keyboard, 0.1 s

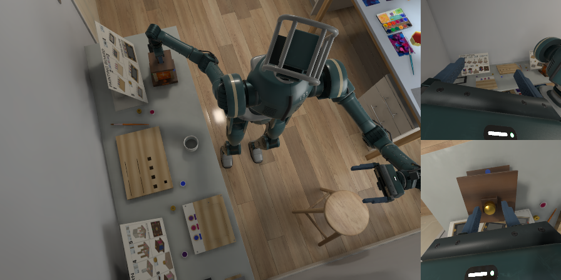R -241 1389 917, 1 100 0, 31 0 -95, 46. L 548 994 161, -99 7 -9, -7 24 97, 110. Base. Camera 1571, 2 95 30, 100 -3 0

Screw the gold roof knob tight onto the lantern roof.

R> d3 r14 s4
